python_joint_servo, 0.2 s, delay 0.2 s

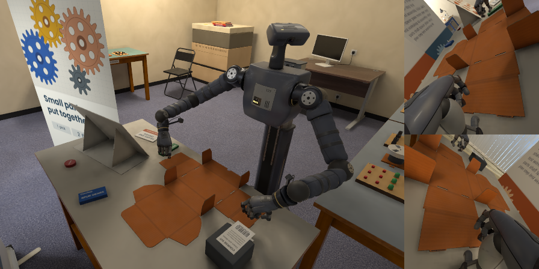R joints 28 49 -31 90 85 -62 -49, 534 -261 821, 5 9 -99, 47 87 10, 30, tips 16 16 107, 16 78 107, 7 44 74, -10 41 66, -21 39 60. L joints 17 43 -11 92 78 -72 -51, 518 298 822, 6 -9 -99, -52 85 -11, 30, tips 16 -16 107, 16 -78 108, 6 -44 75, -10 -40 66, -22 -39 59. Torso joints 688. Base. Camera 1130 635 1559, -60 -64 -49, -74 67 3
right.servo_j([0.485, 0.849, -0.534, 1.570, 1.483, -1.091, -0.852])
right.gripper.move(0.030)
right.move_thumb(0.016, 0.016, 0.107)
right.move_index(0.016, 0.078, 0.107)
right.move_middle(0.007, 0.044, 0.074)
right.move_ring(-0.010, 0.041, 0.066)
right.move_little(-0.021, 0.039, 0.060)
left.servo_j([0.296, 0.748, -0.187, 1.600, 1.358, -1.264, -0.896])
left.gripper.move(0.030)
left.move_thumb(0.016, -0.016, 0.107)
left.move_index(0.016, -0.078, 0.108)
left.move_middle(0.006, -0.044, 0.075)
left.move_ring(-0.010, -0.040, 0.066)
left.move_little(-0.022, -0.039, 0.059)
torso.move(0.688)
base.move(0.000, 0.000, 0.000)

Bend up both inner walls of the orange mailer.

right.servo_j([0.472, 0.825, -0.544, 1.537, 1.471, -1.069, -0.880])
right.move_middle(0.006, 0.043, 0.075)
right.move_ring(-0.010, 0.040, 0.066)
right.move_little(-0.021, 0.039, 0.059)
left.servo_j([0.290, 0.727, -0.202, 1.566, 1.344, -1.239, -0.926])
left.gripper.move(0.029)
left.move_middle(0.007, -0.044, 0.075)
left.move_little(-0.021, -0.039, 0.059)
